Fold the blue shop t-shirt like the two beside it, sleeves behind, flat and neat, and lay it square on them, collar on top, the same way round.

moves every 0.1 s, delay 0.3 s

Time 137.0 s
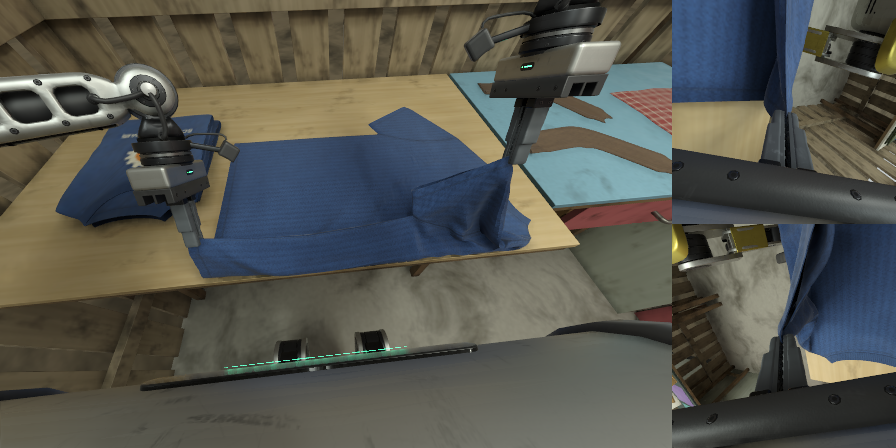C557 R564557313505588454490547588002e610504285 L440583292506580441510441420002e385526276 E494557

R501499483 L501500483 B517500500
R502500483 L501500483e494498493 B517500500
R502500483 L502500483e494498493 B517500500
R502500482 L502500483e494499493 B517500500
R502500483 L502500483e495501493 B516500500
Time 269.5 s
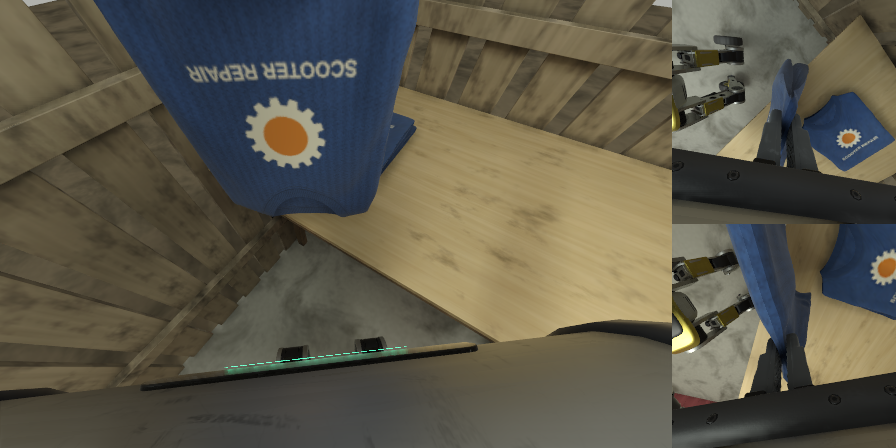C557 R507511320501600500504500600008e571479296 L452512322500600499504500600008e404479272 E494557

B500500547
R501500500 L501500500 B500500541
B500500535
B500500529
B500500524
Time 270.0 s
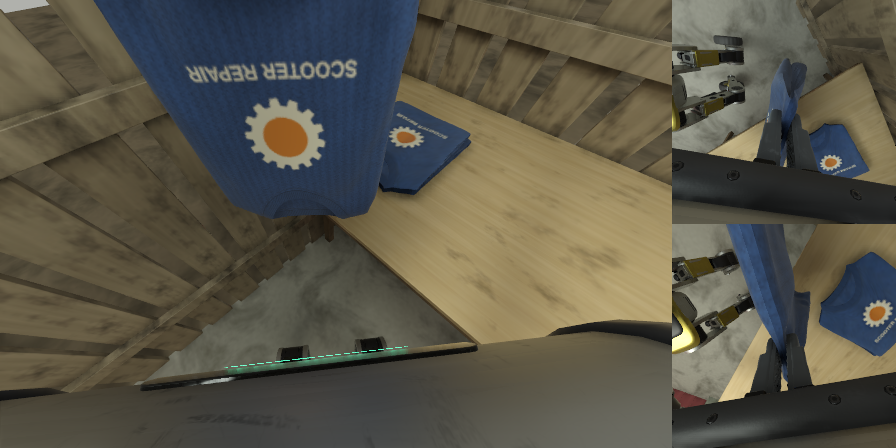C557 R507511320501600500504500600008e571479296 L452512322500600500504500600008e404479272 E494557

B500500518
R501500499 L501500500 B500500511
hold
B502500496
B506500486
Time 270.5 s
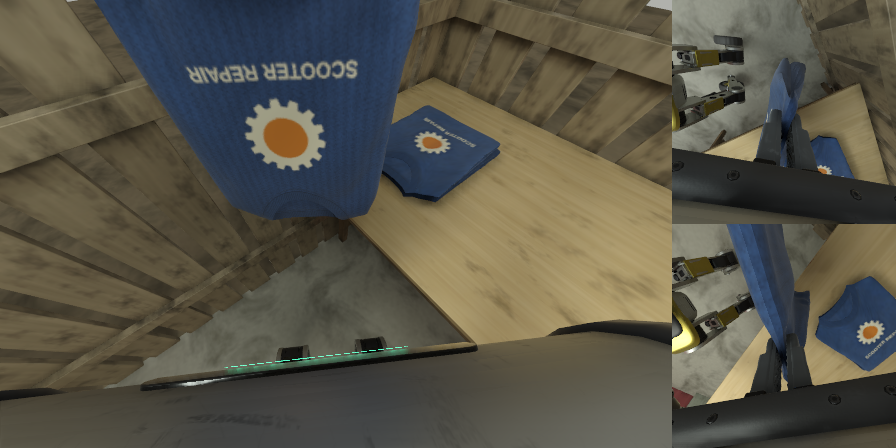C557 R507512320501600500504500600008e571479296 L452512322500600499504500600008e404479273 E494557

L500500501 B510500475
L501500502500500500500 B514500464
R501500501500501500500 B518499455
B522499446
R501500501 B525498438
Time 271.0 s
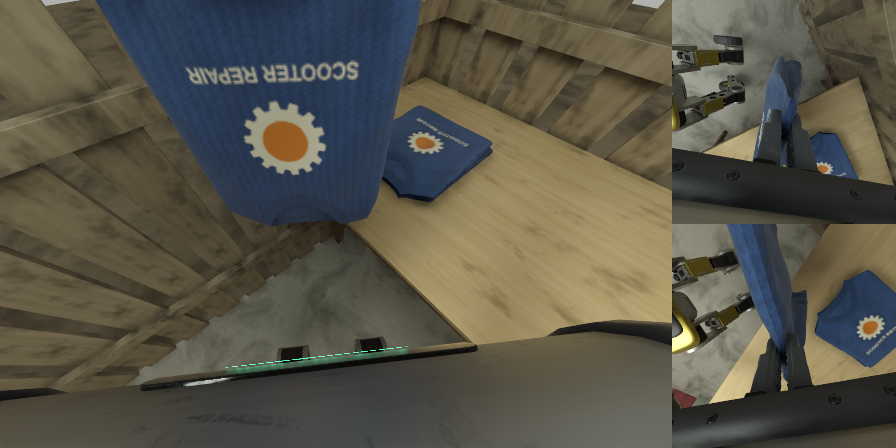C557 R507512320501600500504500600008e571479296 L452512322500600500504500600008e404479273 E494557

B527498432
B529498427
R501500500 L501499500 B530498424
R501500500 L501500500500501500500 B531498422
L501500500 B531498421
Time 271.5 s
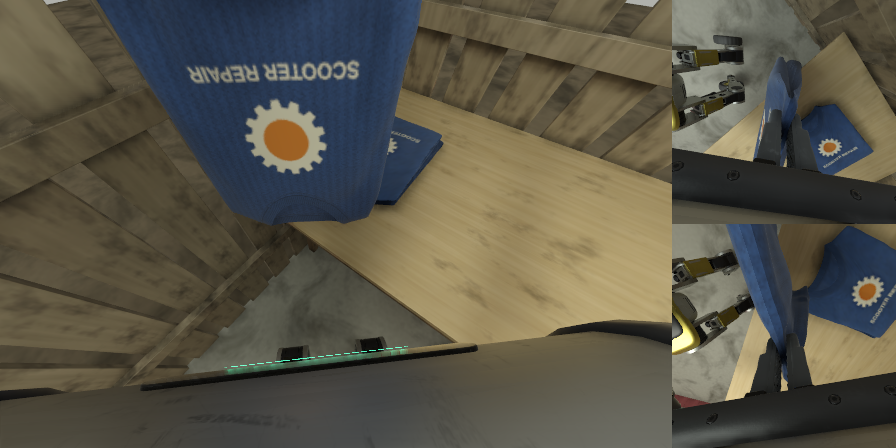C557 R507512320501600500505500600008e569479297 L452512322500600500504500600008e403479268 E494557

B531498422
B530498424
B528498429
B526498434
B524498441
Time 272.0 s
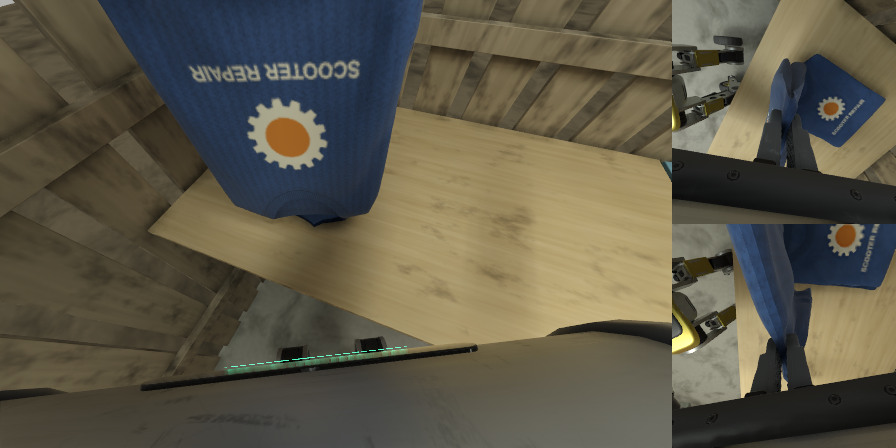C557 R508512320501600500504500600008e572479296 L453512322500600499505501600008e405479273 E494557

B520499449
B516499458
R499499499 B513500468
R499499499 L499499499 B509500478
B504500489
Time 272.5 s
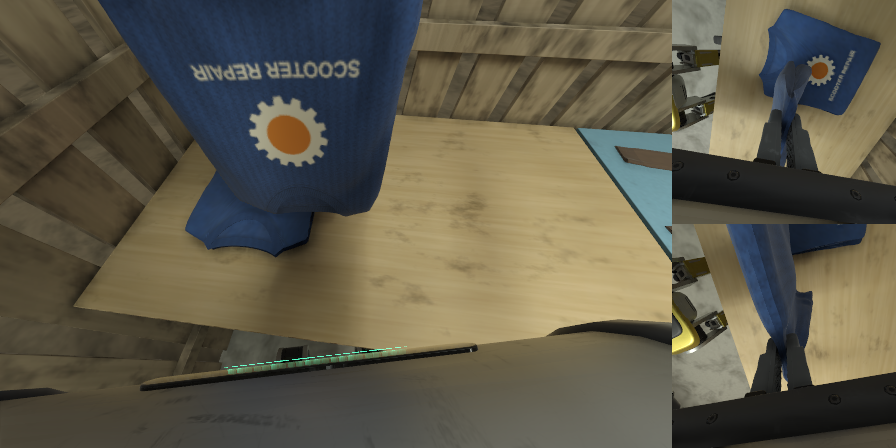C557 R508512320501600500504500600008e571479296 L453512322500600499505501600008e404479273 E494557

L498499498
L499499498
hold
hold
R500500500
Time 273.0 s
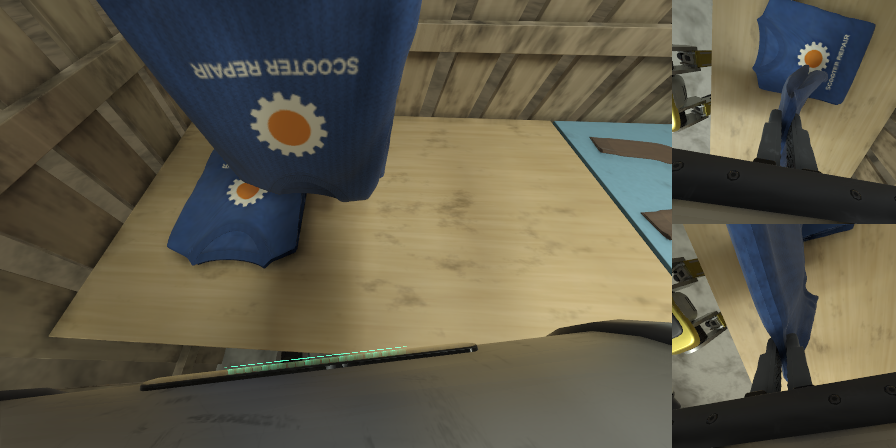C557 R507511320501600500504500600008e571479296 L452512322500600500505500600008e404479273 E494557

hold
hold
hold
hold
hold
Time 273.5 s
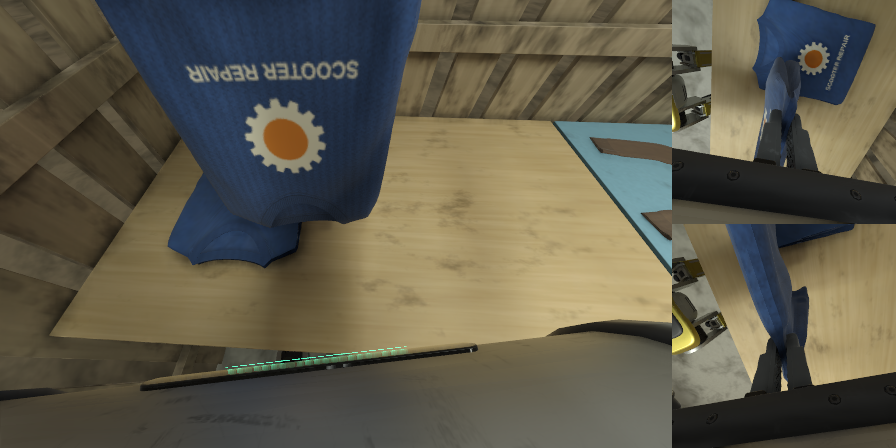C557 R507512320501600500504500600008e571479296 L452512322500600500505500600008e404479273 E494557

hold
hold
hold
hold
hold
